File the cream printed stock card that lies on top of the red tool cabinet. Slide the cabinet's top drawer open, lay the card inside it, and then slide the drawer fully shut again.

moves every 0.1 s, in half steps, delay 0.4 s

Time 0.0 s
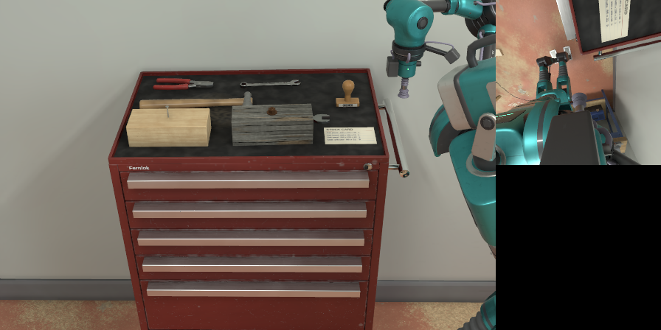C535 R577686576500600500505500600040e633658615

hold
R500502500
Re499494503
R500502500e498484505
Re499478507
Re498474508
R498502501e498470508
Re498464508
Re498462508
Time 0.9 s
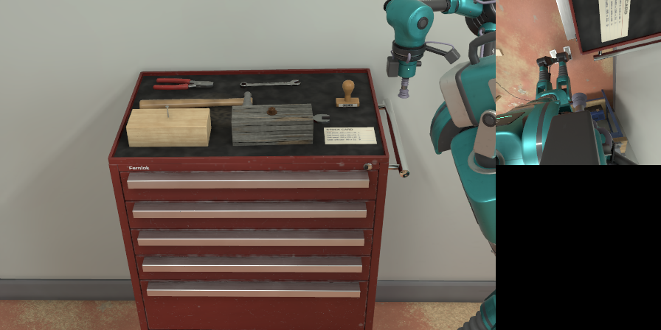C535 R577686576500600500505500600040e633655616

Re498464505
R500500500e497468504
Re499474503
R502498499e499480503
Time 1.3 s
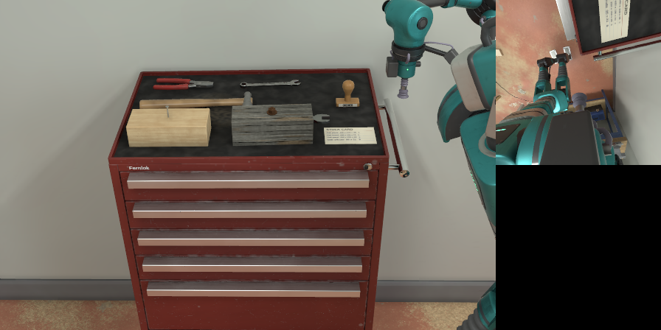C535 R577686576500600500505500600040e633647618

Re501488502
hold
hold
hold
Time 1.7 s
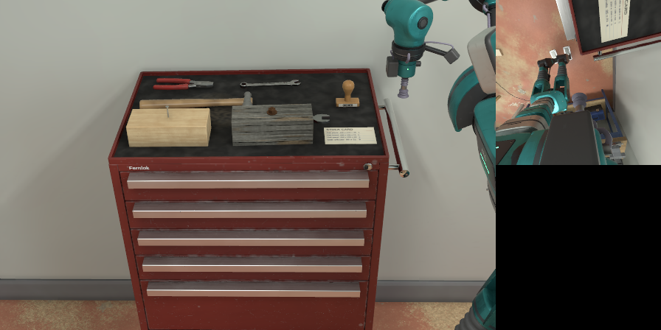C535 R577687576500600500505500600040e632641619

hold
hold
R495510498
R489524497503500501500
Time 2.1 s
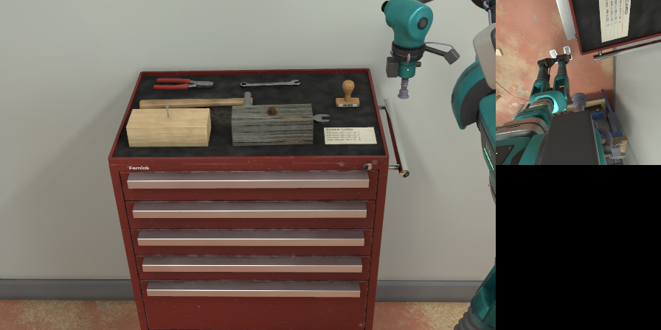C535 R577687576500600500505500600040e632641619

R478546494508500502500
R470566492509500504500
R466580492509500504500
R467590494512500505500e416470481
R474594494512500505500e405472471
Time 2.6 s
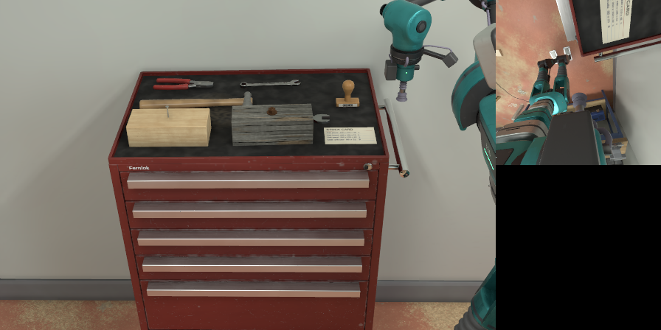C535 R575691575500600502505498600040e628639619

R481594495512500505500
R487590498512500505500
R496580500509500504500
R500558500505500504500
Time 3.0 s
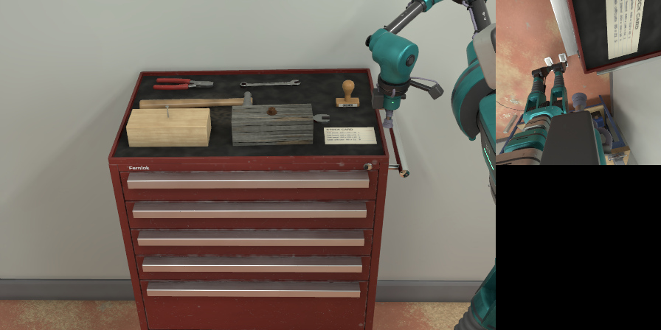C535 R568709574497599511505490599040e609634615

R503534501504500503500
R503516501
R500504500
hold
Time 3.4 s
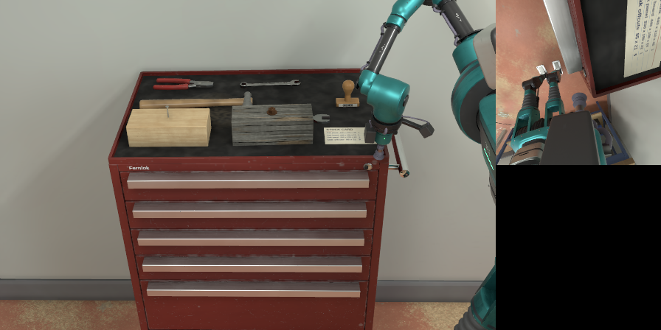C535 R566728573495598518505482598040e590635609

hold
R501516506499498503500
R503534510500498509500
R501544511502496515500
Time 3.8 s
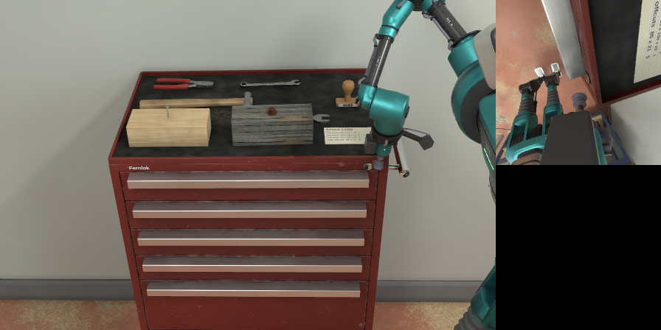C535 R566732573494598520506481598040e587636608

R500548509501496518500
R497540506501496518500
R491526505501496518500
R485512502500498516500
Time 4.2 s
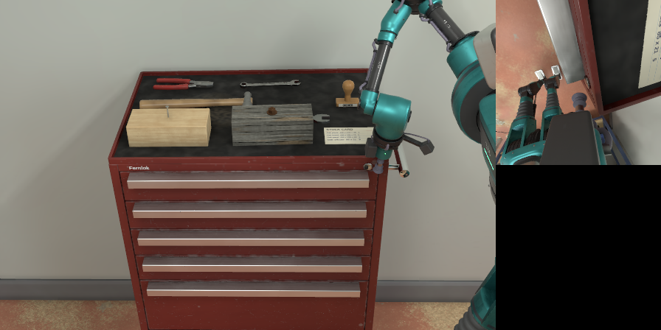C535 R567738575487597520505480598040e584640609

R482504501500498512500
R483502498501498506500
R487502498500500504500
R492500491
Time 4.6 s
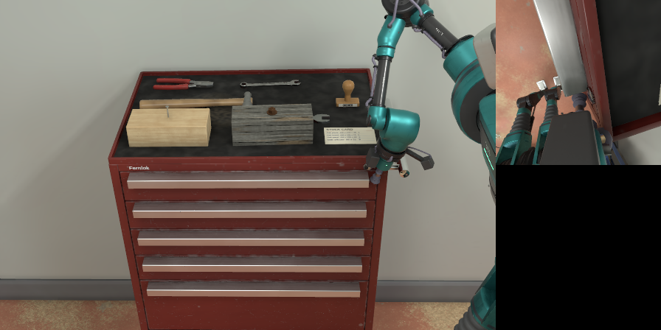C535 R565745576474595520505481598040e581647612

R497498483
R497500479
R498500476
R498500469500498500500e476512490
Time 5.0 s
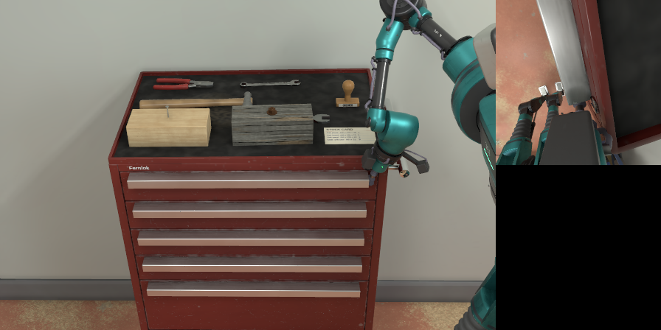C535 R562745575470594520505481598040e580648611

R498500460497498499500e480526493
R497500446492498498500e476522490
R496500436485498497500
R495500422480500497500
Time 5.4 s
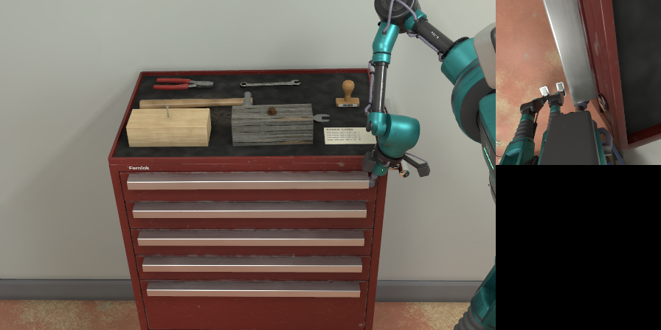C535 R562745571470593520506481598040e576650609

R496500411478500498500
R495500406477498497500
R495500406479498496500
R496498411480500497500
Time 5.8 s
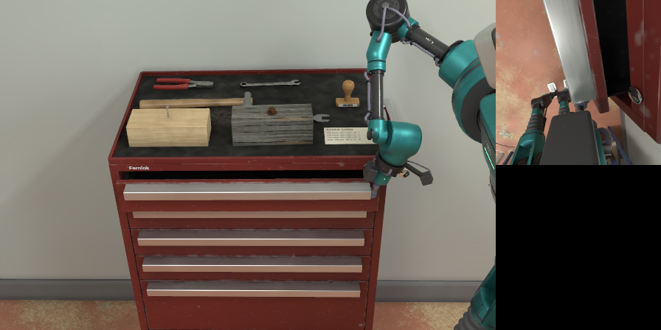C535 R561745558471595511505490599040e570654605

R496498415478500498500e468530468
R496500429477498497500e482536485
R496500445480498497500e491532496
R497498463483500498500e498522501
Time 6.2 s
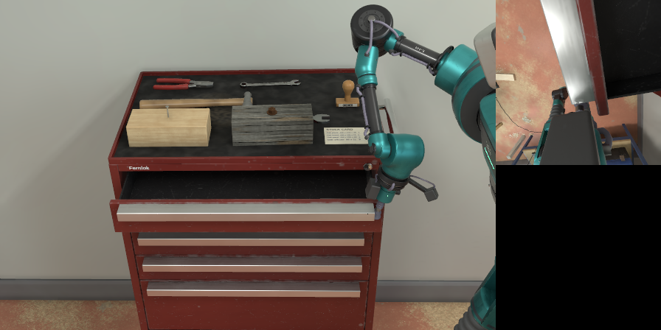C535 R560745538473596496505506600040e559658594

R498500476487500498500
hold
R498498497
hold
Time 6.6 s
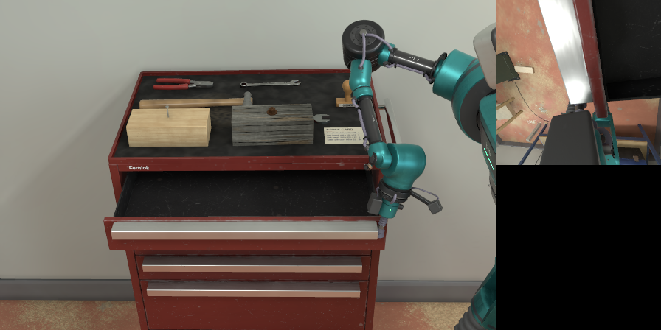C535 R560745526475595481505520598040e556665592

hold
R510498501
R519494501
R524478502500498496500
R520458507501498490500
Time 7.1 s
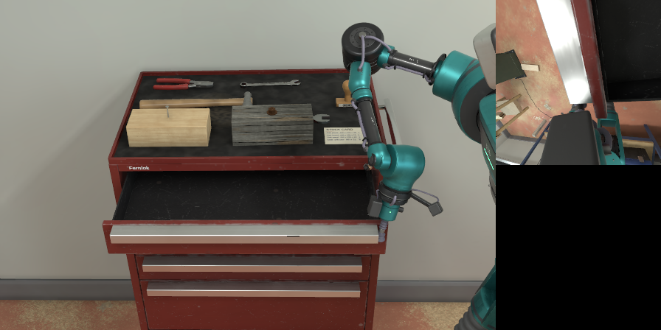C535 R560745524475595479505523597040e556666592

R507442521507498484500e530450529
R496434534513496481500e544448542
R490432552514498480500e560458553
R487438567515502482500e571474568
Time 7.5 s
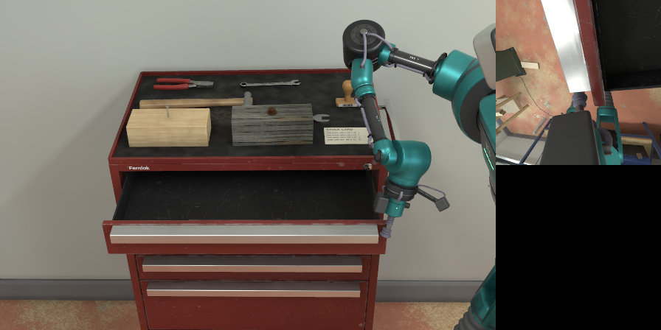C535 R564740525479595479505523597040e558662593

R486458581509504488500
R486478593505508493500
R486486597505510497500
R484488598507510496500
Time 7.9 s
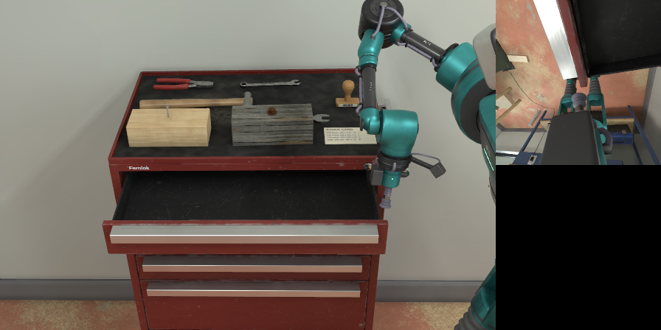C535 R562725536492599488507512599040e571652605

R484490598507510496500
R484492598506510499500
R485494600506512499500
R486498602507512496500
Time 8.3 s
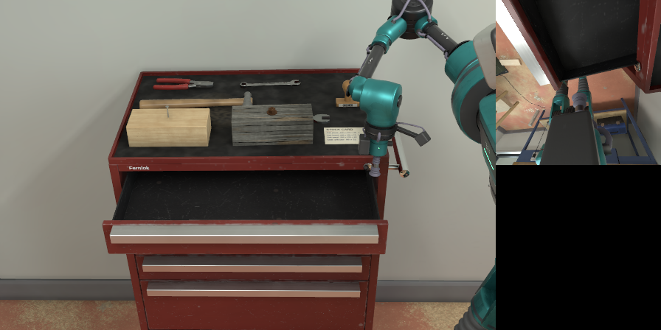C535 R559720557496600492514509599040e592658621

R488500601507510496500
R489500598508510498500
R490502593508510498500
R492502583508510498500
